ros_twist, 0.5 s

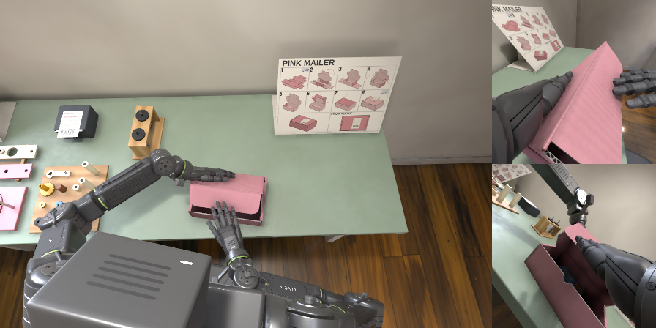R 287 -8 113, 44 22 -87, 77 41 49, 25, tips 46 87 63, 23 120 81, 4 130 84, -15 123 80, -34 103 72. L 401 44 118, -51 -38 -77, -69 72 10, 25, tips 47 -87 62, 22 -120 82, 3 -129 85, -15 -122 81, -33 -103 72. Base. Camera 130 -102 1042, 39 6 -92, 14 -99 0

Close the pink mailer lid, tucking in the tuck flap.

right_twist: {linear: {x: -0.005, y: 0.001, z: -0.050}, angular: {x: 0.00, y: 0.00, z: 0.00}}
right_gripper: {position: 0.025}
right_thumb: {thumb_x: 0.000, thumb_y: 0.000, thumb_z: 0.000}
right_index: {index_x: 0.000, index_y: 0.000, index_z: 0.000}
right_middle: {middle_x: 0.000, middle_y: -0.001, middle_z: 0.003}
right_ring: {ring_x: 0.000, ring_y: -0.002, ring_z: 0.001}
right_little: {little_x: 0.000, little_y: 0.000, little_z: 0.000}
left_twist: {linear: {x: -0.008, y: 0.000, z: -0.027}, angular: {x: -0.02, y: -0.27, z: 0.00}}
left_gripper: {position: 0.025}
left_thumb: {thumb_x: 0.000, thumb_y: 0.000, thumb_z: 0.000}
left_index: {index_x: 0.000, index_y: 0.000, index_z: 0.000}
left_middle: {middle_x: 0.000, middle_y: 0.000, middle_z: 0.000}
left_ring: {ring_x: 0.000, ring_y: 0.000, ring_z: 0.000}
left_little: {little_x: 0.000, little_y: 0.000, little_z: 0.000}
cmd_vel: {linear: {x: 0.000, y: 0.000}, angular: {z: 0.000}}
